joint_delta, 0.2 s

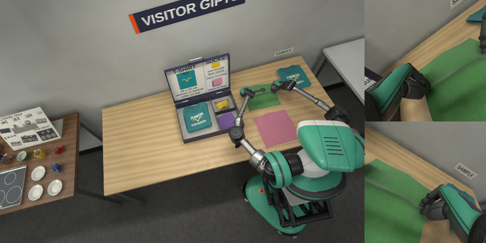R joints 77 26 -58 74 39 -70 49, 706 -114 825, 1 13 -99, 99 -11 0, 0, tips 16 39 125, 25 54 126, 5 54 126, -13 47 122, -27 49 109. L joints 91 26 -78 66 60 -57 41, 721 88 829, -1 -13 -99, -100 10 -1, 0, tips 15 -41 124, 21 -52 126, 4 -51 125, -13 -47 122, -27 -49 110. Torso joints 166. Base. Camera -147 583 2270, 48 4 -87, -21 -96 -16

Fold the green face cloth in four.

R513502499503510490498500t503535483i494481491m500490495r500500500l500500500 L509499506498506488494500t505468484i498520491m500509496r500500500l500500500 B500500500
